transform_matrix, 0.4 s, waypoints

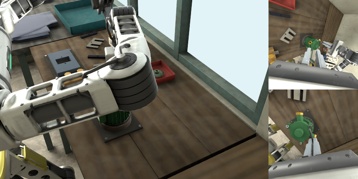R 408 -10 182, 0 0 -100, 98 -18 0, 4. L 431 217 269, 0 -71 -71, 1 -71 71, 18. Base. Camera 214 -665 679, 25 76 -60, 94 -34 -3
right matrix: 0.181 0.983 -0.001 0.408 0.983 -0.181 0.003 -0.010 0.002 -0.001 -1.000 0.182; gripper: 0.004
left matrix: 1.000 0.005 0.000 0.431 0.003 -0.707 -0.707 0.217 -0.004 0.707 -0.707 0.269; gripper: 0.018
base: 0.000 0.000 0.000

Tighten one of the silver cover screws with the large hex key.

right matrix: 0.516 0.856 0.001 0.393 0.856 -0.516 -0.001 -0.004 0.000 0.001 -1.000 0.182; gripper: 0.000
left matrix: 1.000 0.005 0.000 0.431 0.003 -0.707 -0.707 0.218 -0.004 0.707 -0.707 0.269
